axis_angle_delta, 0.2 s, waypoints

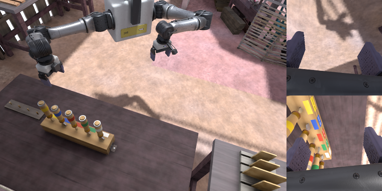R 404 -593 299, 1 0 -100, -69 72 -1, 94. L 448 4 275, 0 0 -100, 0 -100 0, 94. Base. Camera 1151 -518 983, -53 32 -79, 45 89 6

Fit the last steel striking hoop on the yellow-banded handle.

done
